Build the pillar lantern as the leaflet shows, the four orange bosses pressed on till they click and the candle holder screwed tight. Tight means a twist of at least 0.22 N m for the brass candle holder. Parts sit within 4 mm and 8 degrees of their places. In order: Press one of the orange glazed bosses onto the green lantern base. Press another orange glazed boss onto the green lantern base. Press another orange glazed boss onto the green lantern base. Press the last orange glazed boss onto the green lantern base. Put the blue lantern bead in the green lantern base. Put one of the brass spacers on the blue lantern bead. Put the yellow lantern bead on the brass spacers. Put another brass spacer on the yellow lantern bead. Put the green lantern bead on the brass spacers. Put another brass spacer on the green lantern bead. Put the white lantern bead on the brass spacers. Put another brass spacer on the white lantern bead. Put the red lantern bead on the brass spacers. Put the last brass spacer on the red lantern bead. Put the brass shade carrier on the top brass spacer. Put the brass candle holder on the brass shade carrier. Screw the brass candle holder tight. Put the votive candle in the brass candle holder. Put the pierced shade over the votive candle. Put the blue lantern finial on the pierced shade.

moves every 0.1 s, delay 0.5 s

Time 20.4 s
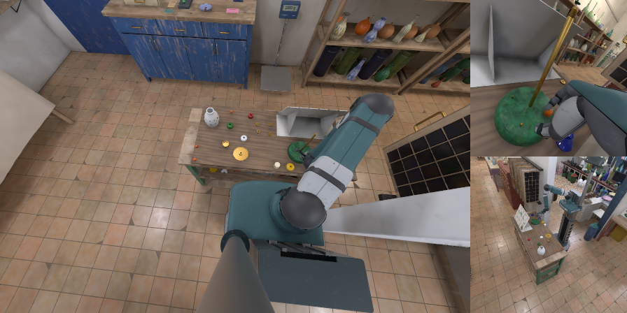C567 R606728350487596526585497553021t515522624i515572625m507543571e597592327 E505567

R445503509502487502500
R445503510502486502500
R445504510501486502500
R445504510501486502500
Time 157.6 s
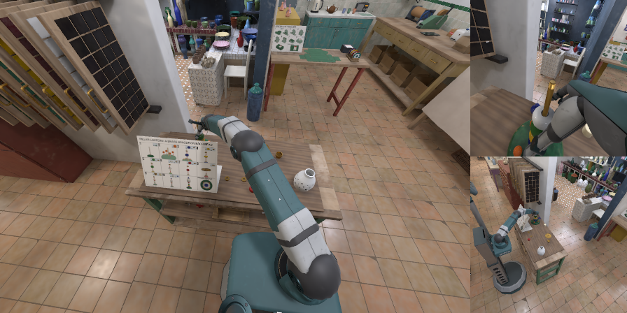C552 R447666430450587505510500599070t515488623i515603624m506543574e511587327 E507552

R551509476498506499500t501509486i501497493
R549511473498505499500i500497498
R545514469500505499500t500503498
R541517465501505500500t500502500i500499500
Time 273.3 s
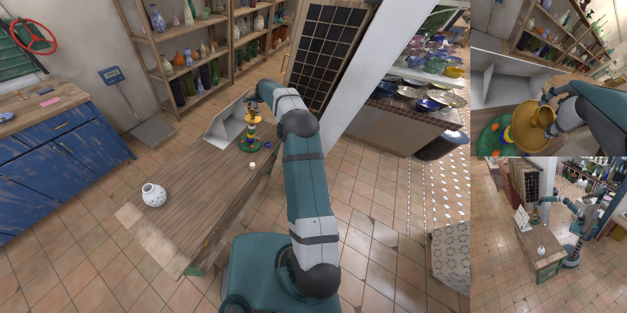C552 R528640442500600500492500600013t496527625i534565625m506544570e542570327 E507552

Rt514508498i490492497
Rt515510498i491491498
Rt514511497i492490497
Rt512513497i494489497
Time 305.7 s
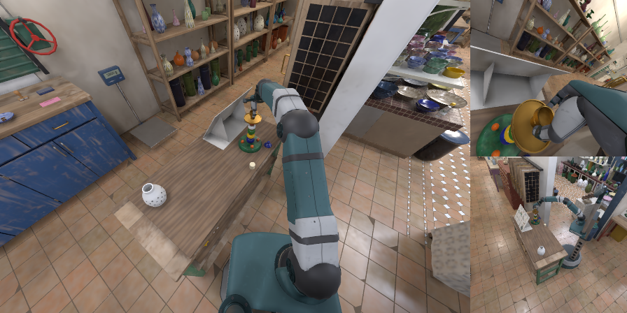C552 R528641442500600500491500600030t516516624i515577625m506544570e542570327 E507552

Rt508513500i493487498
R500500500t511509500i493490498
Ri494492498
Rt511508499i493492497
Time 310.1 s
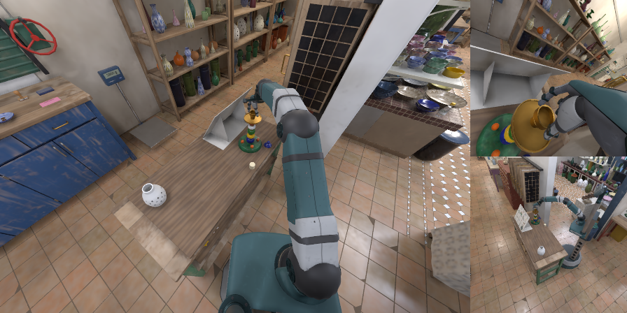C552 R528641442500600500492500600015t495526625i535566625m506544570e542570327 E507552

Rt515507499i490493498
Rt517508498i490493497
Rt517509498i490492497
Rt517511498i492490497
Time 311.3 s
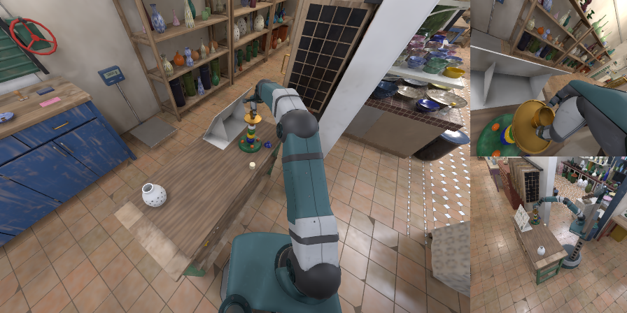C552 R528641442500600500491500600024t511520624i515573625m506544570e542570327 E507552

Rt498499500
Rt500501500i499500500m500500501
Rt499500500i500501500m500499504
Rm500499504
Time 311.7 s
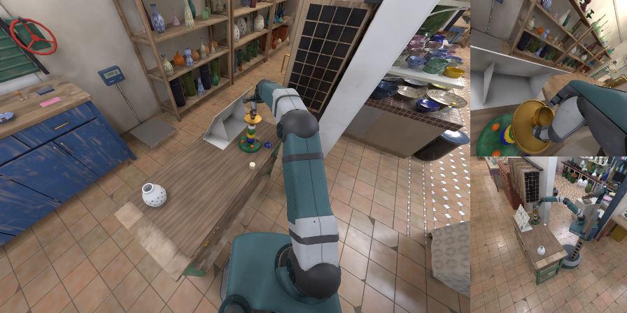C552 R528641442500600500492500600030t517516624i514577625m506544570e542570327 E507552

Rt499505500i501494500
Ri500495500
Ri500495500
Rt500502500
Rt501507499i501492499m500500498
Rt501512498i502487497m500500497
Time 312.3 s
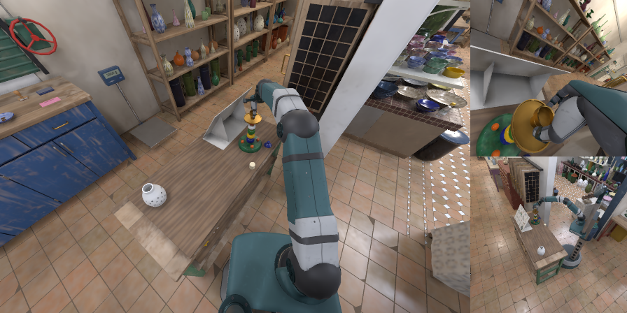C552 R528641442500600500492500600030t516516624i515578625m506543573e542570327 E507552

Rt501513498i502487497m500500497
Rt501514498i501486497m500500497
Rm500500497
Rm500500497
Rm500500497
hold
Rm500500497
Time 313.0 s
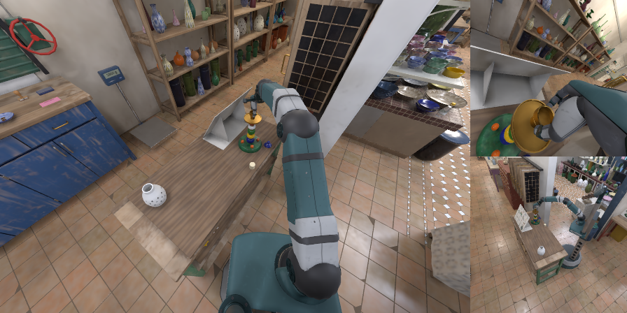C552 R528641442500600500492500600024t515520624i516573625m506543570e542570327 E507552

hold
hold
Rm500501498
hold
hold
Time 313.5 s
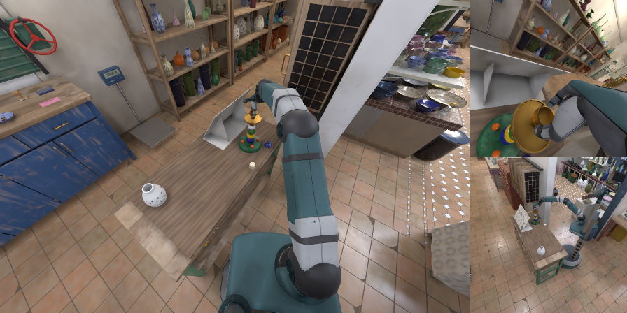C552 R528641442500600500492500600024t515520624i515573625m506544567e542570327 E507552

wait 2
Rt501508499i501492499m500500501
Rt500497500i500503500m500500502
Rt498495500i501505500m500500503
Rt492497500i508503500m500500503
Rt485502500i515498500
Rt482507500i518493500m500500502
Rt487509500i513491500
Rt496511500i504490499
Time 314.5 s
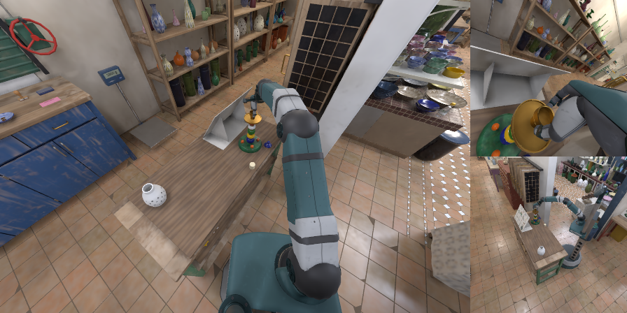C552 R528641442500600500492500600027t515518624i515575625m506544564e542570327 E507552

Rt505514500i495487498m500500501
Rt510515500i492486497
R500500500t512510500i493489497m500500501
Rt513509500i493490497
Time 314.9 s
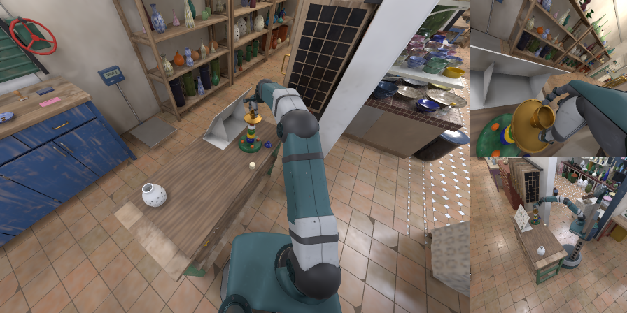C552 R528641442500600500492500600024t497520625i533573626m506544567e542570327 E507552

Rt514508499i492491497
Rt515509499i491491497m500500501
Rt517509498i490491496
R502500500500500500500t518510498i490491497
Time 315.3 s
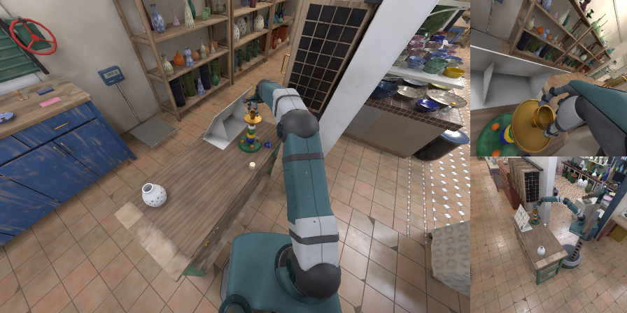C552 R528641442500600500492500600012t496528625i533565625m506544568e542570327 E507552

Rt519511498i491490497
Rt518513498i492489497
Rt517514497
Rt511499500i495503500
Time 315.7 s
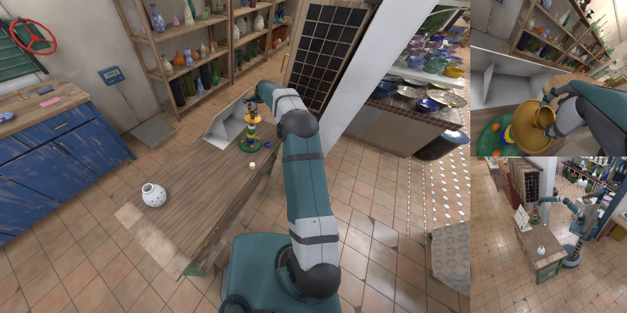C552 R528641442500600500491500600015t498526624i530566625m506544569e542570327 E507552

Rt509496500i496505500
Rt505496500i497505500
Rt496496500i504503500
Rt487500500i513499500
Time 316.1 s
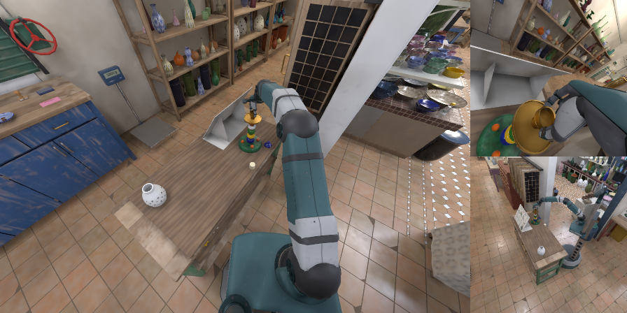C552 R528641442500600500491500600022t507521624i518571625m506544570e542570327 E507552

Rt480505500i519494500
Rt481509500i517492500
Rt491510500i509491499
Rt502513500i499489498
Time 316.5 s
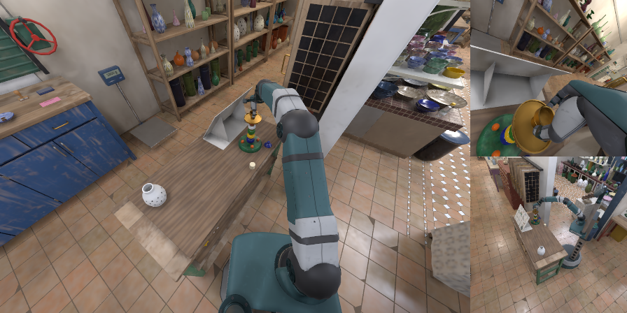C552 R528641442500600500491500600028t517517624i514576625m506544570e542570327 E507552

Rt510515500i493486497
Rt512511501i492489498
Rt512509500
Rt512509500i492490497
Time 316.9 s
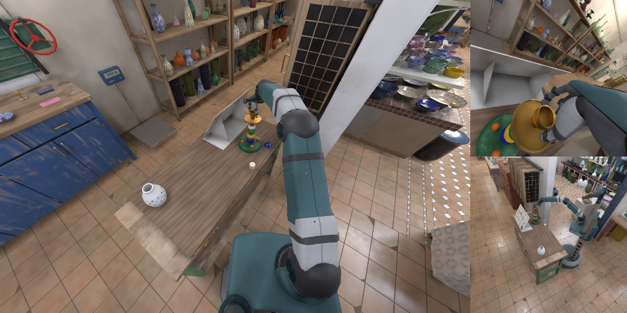C552 R528641442500600500491500600021t495521624i535571626m506544570e542570327 E507552

Rt514509499i491491497
Rt516509499i490491497
Rt519509498i491491496
Rt520510498i491491497
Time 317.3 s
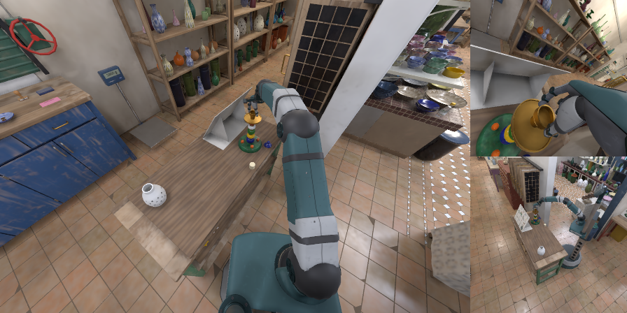C552 R528641442500600500491500600013t497527625i533565625m506544570e542570327 E507552

Rt520512498i491490497
Rt519513498
Rt514499501i494502500
Rt512497501i496504500
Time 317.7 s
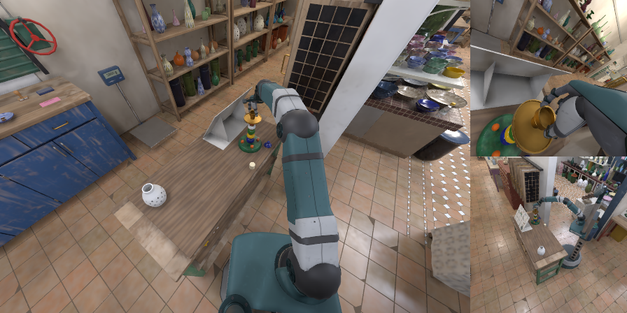C552 R528641442500600500491500600015t497526624i527567625m506544570e542570327 E507552

Rt507495500i497506500
Rt500496500i501504500
Rt490498500i509501500
Rt482504500i517496500
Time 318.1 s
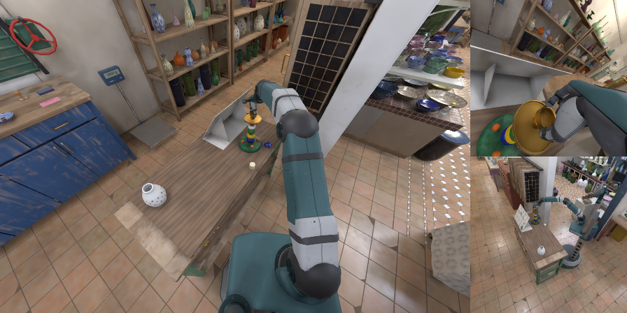C552 R528641442500600500491500600022t505521624i517571625m506544570e542570327 E507552

Rt479508500i519492500
Rt487510499i513491499
Rt498512500i503489499
Rt507514500i494487498
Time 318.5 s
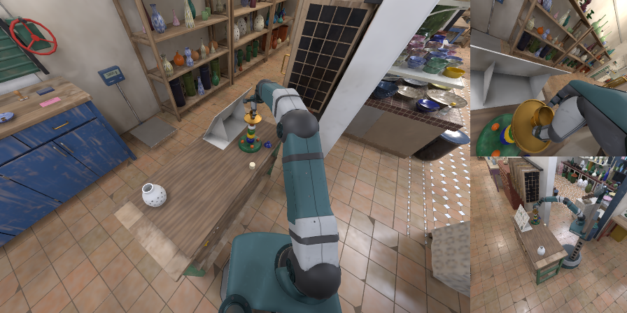C552 R528641442500600500491500600031t516516625i515578625m506544570e542570327 E507552

R500500500t510515500i491486497
Rt512510500i493489497
Rt512509500i493490497
Rt513509500i493490497
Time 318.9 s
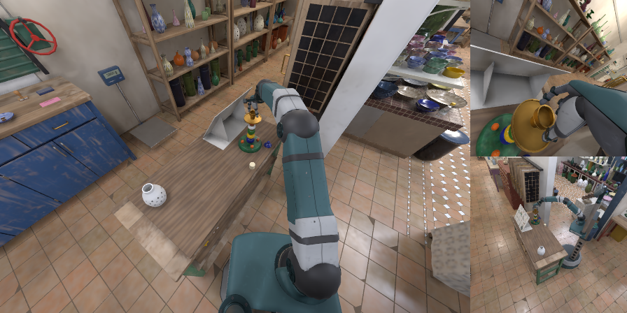C552 R528641442500600500491500600018t494524624i536569625m506544570e542570327 E507552

Rt513509500i492490497
Rt514509500i492491497
Rt516509500
Rt517510499i493491496
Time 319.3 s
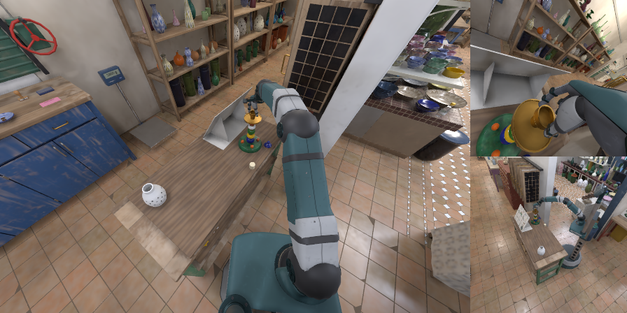C552 R528641442500600500491500600013t497527625i533565625m506544570e542570327 E507552

Rt517511499
Ri494491497
Rt503498500i498505500
Rt502495500i500508500
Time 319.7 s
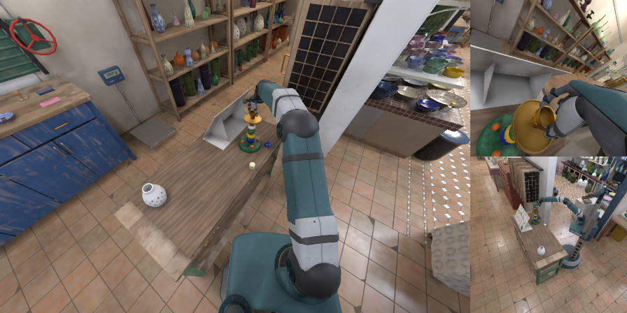C552 R528641442500600500491500600014t495526624i529566625m506544570e542570327 E507552

Rt501496500
Rt496499500i504502500
Rt493502500i508498500
Rt491505500i510495501
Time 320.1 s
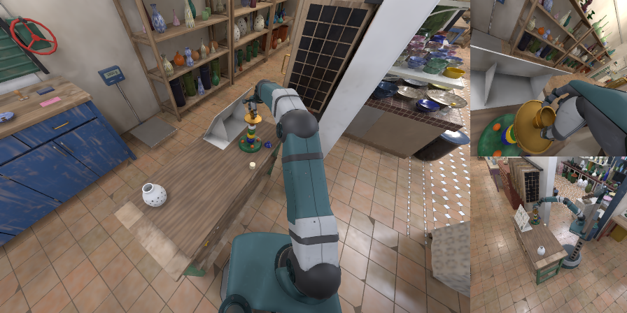C552 R527641442500600500491500600019t502522624i526568625m506544570e542570327 E507552

Rt492506500i508494501
Rt498508500i501492500
Rt506512500i495488498
Rt511515500i492486497
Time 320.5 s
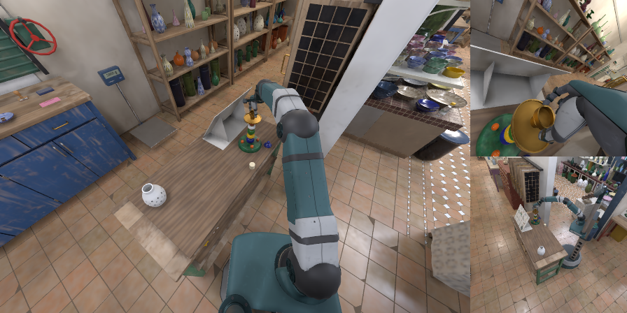C552 R528641442500600500491500600027t503518624i526575625m506544570e542570327 E507552

Rt513510500i493489497
hold
Ri493490497
hold
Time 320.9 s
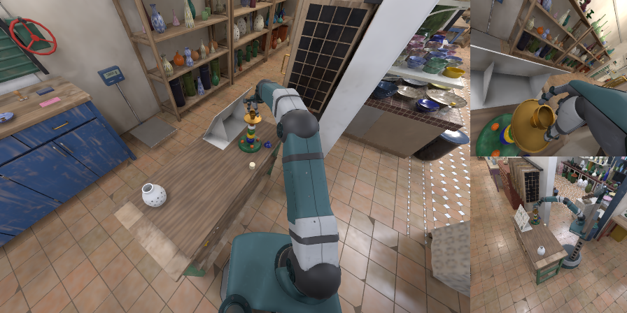C552 R528641442500600500491500600018t493524624i536568626m506544570e542570327 E507552

Ri493490497
Rt513509500
Ri494491497
Rt514509500i494491497
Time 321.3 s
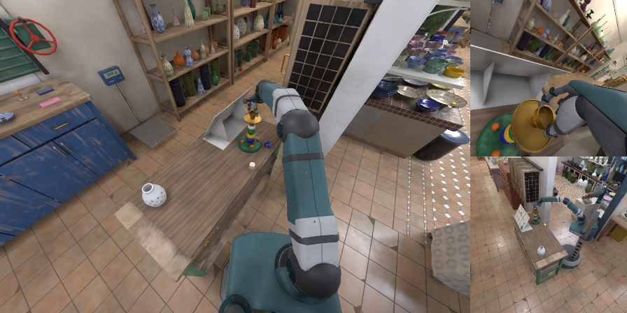C552 R528641442500600500491500600012t496527624i533565625m506544570e542570327 E507552

hold
Rt504498501i500503500
Rt502496501i502505500
Rt501495501i503506500
Ri503503500
Rt497500500i503500500
Rt496502500i503498500
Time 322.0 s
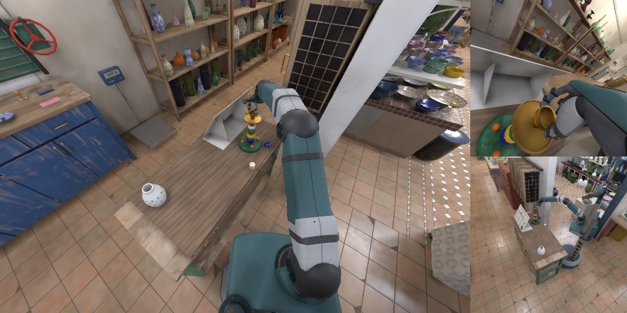C552 R528641442500600500491500600014t495526623i530566625m506544570e542570327 E507552

Rt496503500i503497500
Rt500505500i501496500
Rt505509500i496492499
Rt510513501i492487498
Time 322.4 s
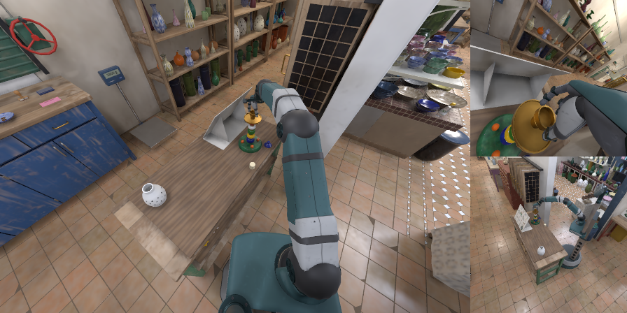C552 R528641442500600500491500600022t496521624i533572625m506544570e542570327 E507552

Rt511514500i492487497
Rt512509501i493490498
hold
Rt513509500i494490497
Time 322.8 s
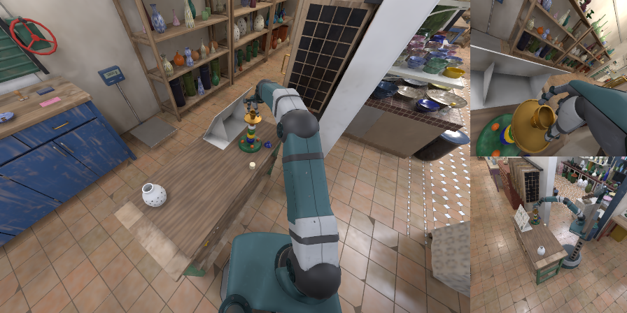C552 R528641442500600500491500600018t492524624i536568625m506544570e542570327 E507552

hold
Ri494490497
hold
hold
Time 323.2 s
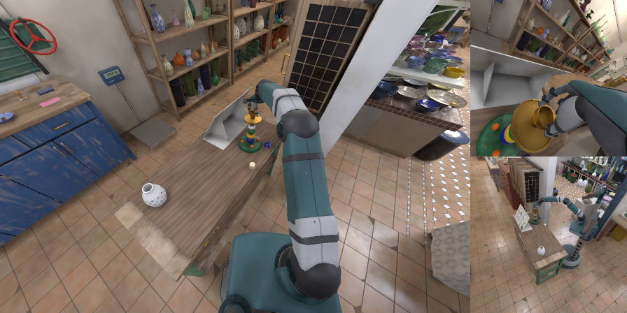C552 R528641442500600500491500600013t496527625i533565625m506544570e542570327 E507552

hold
Rt513510500
Rt508509500i496492498
Rt503501501i501500500
Rt499496501i503505500
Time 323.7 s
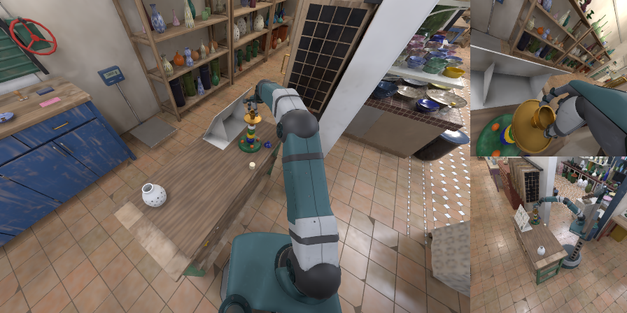C552 R528641442500600500491500600014t496526624i531565625m506544570e542570327 E507552

Rt502495501i502507500
Rt507493500i495508500
Rt513493500i488508500
Rt516494500i484506500
Rt499501500i501499500
Rt501500500i498500500m500499502
Rt506499499i496501500m500499505
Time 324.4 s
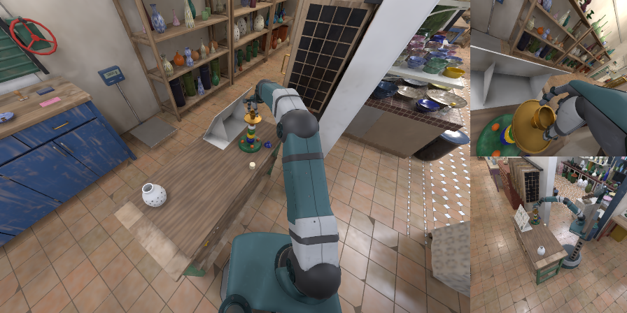C552 R528641442500600500491500600021t496522625i533571625m506544570e542570327 E507552

hold
Ri496501500
Rt502505500i498496500
hold
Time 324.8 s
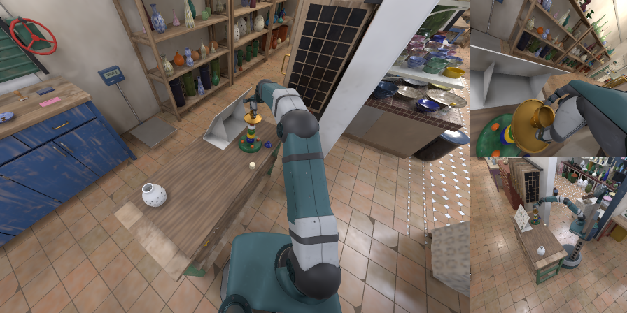C552 R528641442500600500491500600028t507517625i523576626m506544570e542570327 E507552

Ri499495500
Rt500499500i499499500
Rt500508498i500491498m500500499
Rt501519496i502481496m500500497
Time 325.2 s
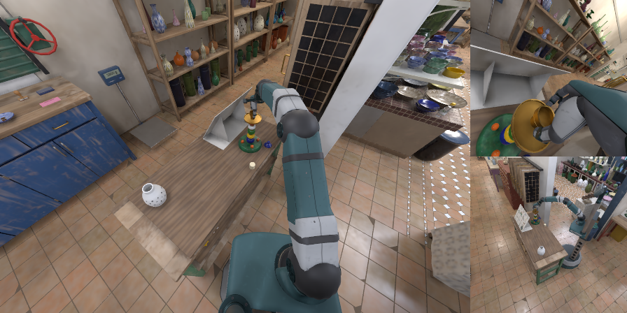C552 R528641442500600500491500600030t515516624i516578626m506543574e542570327 E507552

R501500500500502502500t502526493i503474493
R501500500500507505500m500500497
R502500500499511508500t502527493i503475493m500500497
R502500500500512509500m500500497
R503500499501512509500m500500497
R503500499501512509500
